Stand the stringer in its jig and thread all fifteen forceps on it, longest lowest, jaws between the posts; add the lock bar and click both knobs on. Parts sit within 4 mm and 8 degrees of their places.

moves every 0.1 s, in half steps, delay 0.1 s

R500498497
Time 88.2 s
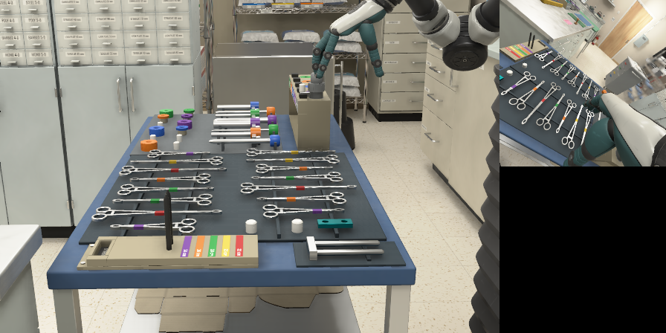C518 R550553561500600500400500500096t515488623i521606624m504606625r487607622l472604602e622546609

Rm500498500
Ri498500500m500481499r500489501l500498501
Ri496500500m500456485r500458494l502476507
Ri495500500m502445462r502437467l506446496
Rm502458456r503449447l507439468
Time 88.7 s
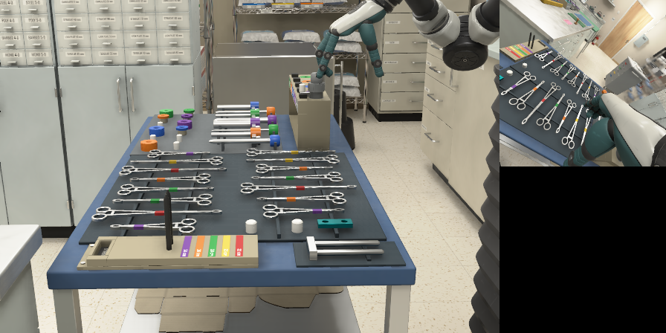C518 R550553561500600500400500500086t515488623i518605624m504573618r487578620l473590608e622546609

Ri498500500m502482468r502476456l505461455
Rr501496479l501489465
Rm500499494l500501483
Rm500500496r500500498
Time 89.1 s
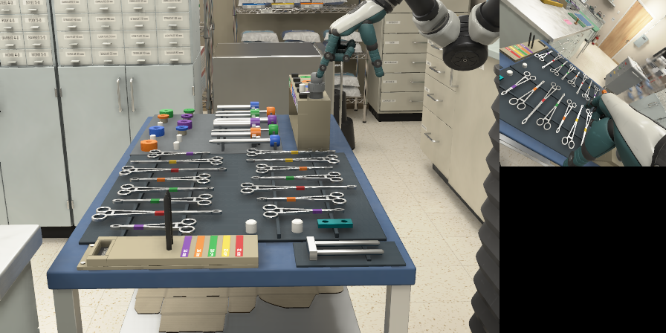C518 R550553561500600500400500500072t515488623i516605624m506544579r490540571l478538566e622546609

Rr500501496l501500497
R500498494497500500500
R501498489494502500500r500500498
R501498483490504501500r500500499
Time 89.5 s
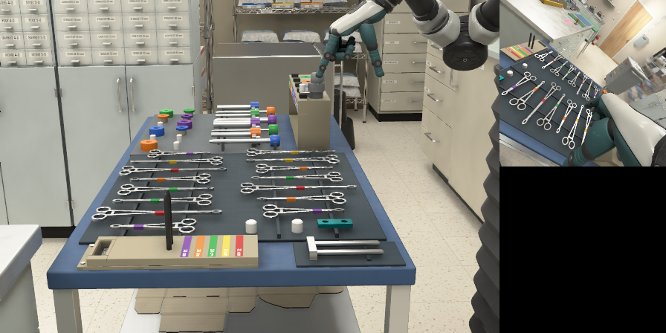C518 R550553560500600499400500500072t515488623i516605624m506544575r490540567l479539560e622546609

R503500476486506499500
R504500471482506500500
R504500465476508499500
R505500462470510499500
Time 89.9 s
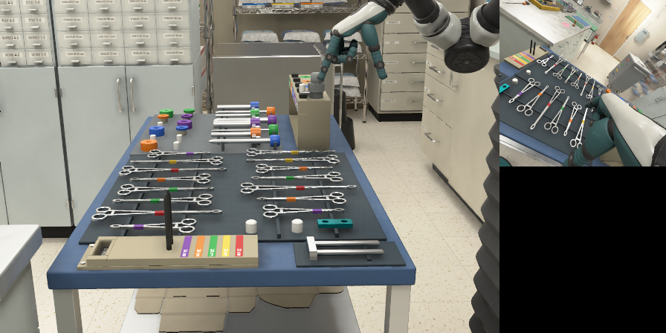C518 R550554556500599489400501504072t515488623i516605624m506544575r490540566l479539560e622547608

R508500457465512496500
R508498451461514494500
R510496447457516492500
R510492444451518492500
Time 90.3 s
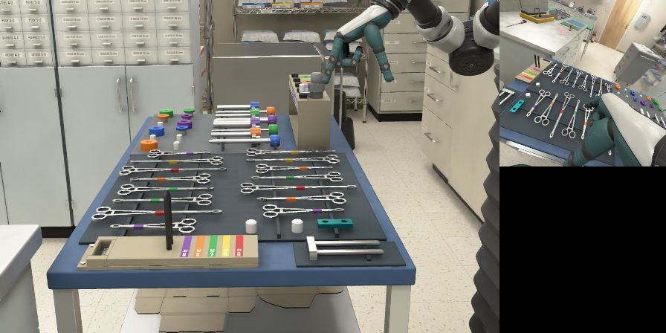C518 R552554547501594467401505511072t515488623i516605624m506544575r490540566l479539560e625549607

R513488442448520489500
R513484442443522485500
R514480439439524481500
R513476442435526476500
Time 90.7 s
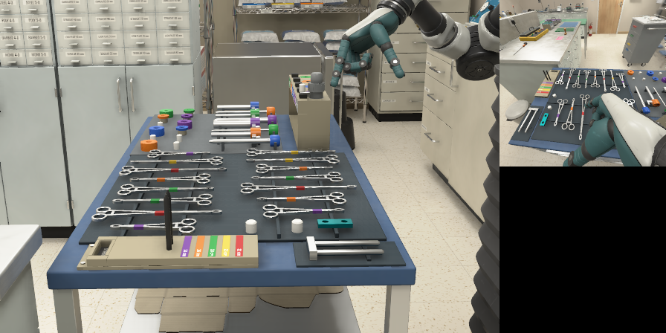C518 R554551536502578437404518520072t515488623i516605624m506544575r490540566l479539560e628551606

R513470444433528473500
R513464447429530468500
R511460454425530464500
R509456458423532458500
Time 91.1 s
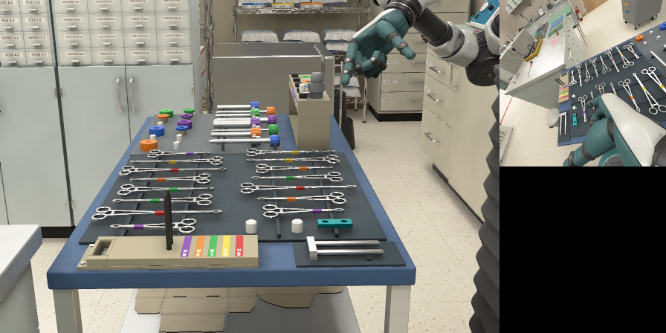C518 R557545525498544410414545523072t515488623i516605624m506544575r490540566l479539560e632554603

R507454468422532454500
R503452476419532451500
R500454484417532445500
R495454494413532440500
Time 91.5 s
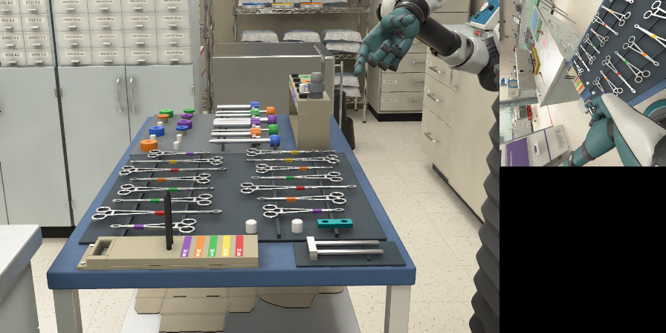C518 R558536520487503401432573511072t515488623i516605624m506544575r490540566l479539560e638557601

R491454505410530437500
R486448517403530438500
R482438534396530442500
R476430552395530450500
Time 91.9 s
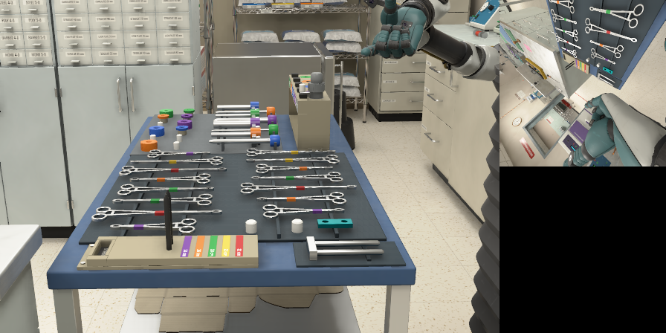C518 R554524522456454423468588466072t515488623i516605624m506544575r490540566l479539560e645559599

R472432569400530459500
R466444584405532465500
R465462595407534464500
R466482605411536463500
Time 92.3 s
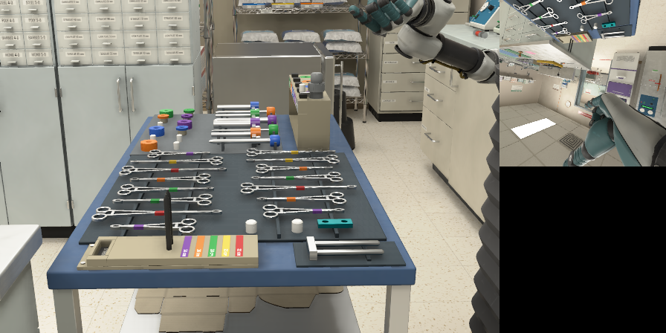C518 R548512538429435472478558422072t515488623i516605624m506544575r490540566l479539560e652559597

R468502611412536461500
R472522613417538463500
R478540610419538463500
R484558605422540461500
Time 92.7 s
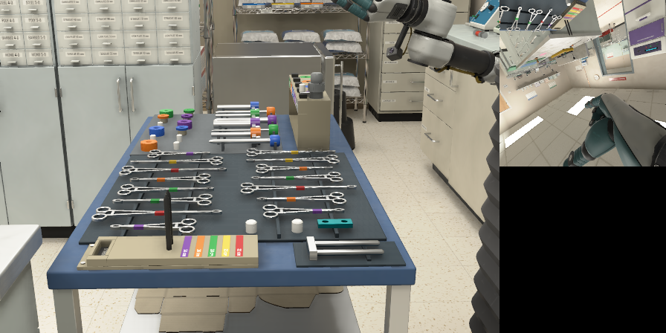C518 R542514561414454522468516407072t515488623i516605624m506544575r490540566l479539560e659558597

R492574599427540460500
R501584591432540460500
R510594583434540459500
R519600573440538459500
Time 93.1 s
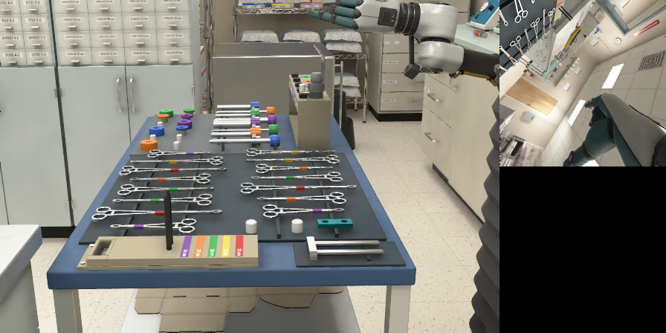C518 R541530581417495556446485417072t515488623i516605624m506544575r490540566l479539560e665558596

R528602561444538461500
R535602551449536462500
R539598540452534462500
R544594531458532462500
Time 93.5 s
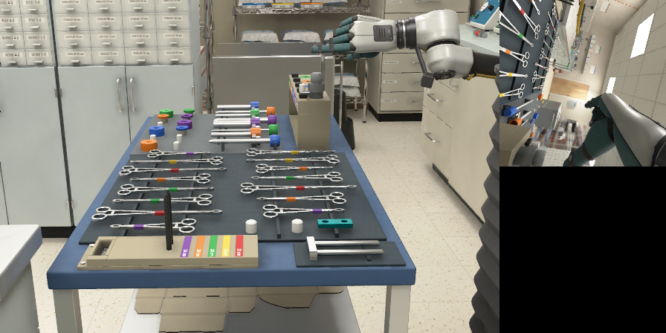C518 R547551593436537567424476440072t515488623i516605624m506544575r490540566l479539560e670557594

R548588522462532464500
R551582517466530466500
R550574510469526469500
R549566506473524471500
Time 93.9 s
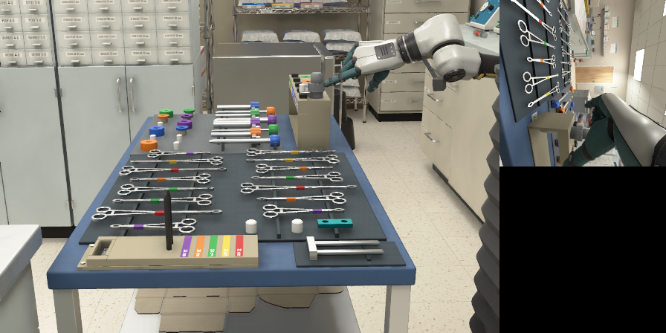C518 R556567598457563565410481460072t515488623i516605624m506544575r490540566l479539560e673556593

R547556502478522474500
R541546499481518477500
R536538499485516479500
R529532497487512482500
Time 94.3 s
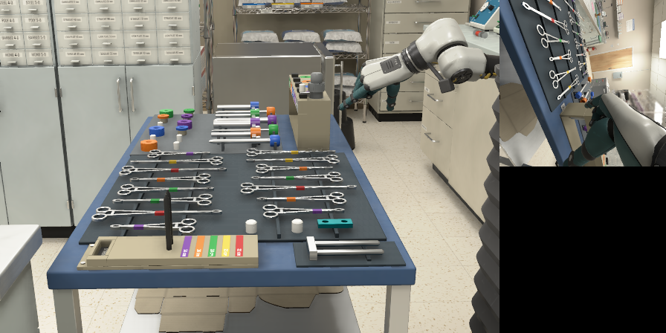C518 R567580599480579558403493476072t515488623i516605624m506544575r490540566l479539560e676555592

R523524496491510486500
R515516496494506492500
R507508496496504495500
hold
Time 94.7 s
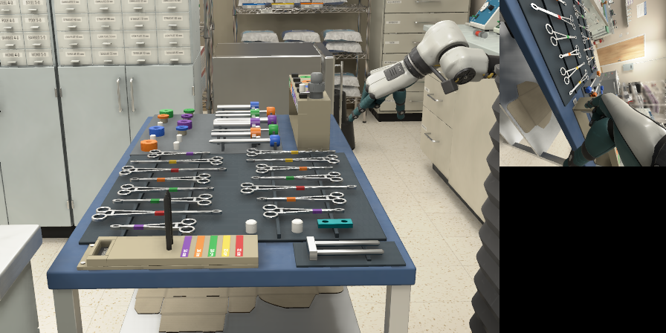C518 R572585599490584554402499482072t515488623i516605624m506544575r490540566l479539560e677555592

hold
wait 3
R496496495
R495496494
hold
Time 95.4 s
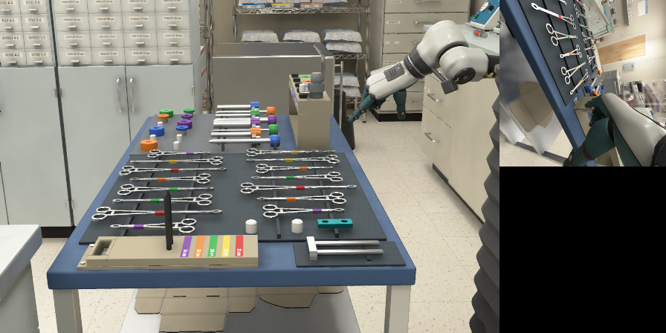C518 R572585599490584554402500483072t515488623i516605624m506544575r490540566l479539560e677555592

hold
hold
hold
B500500503
B499499510
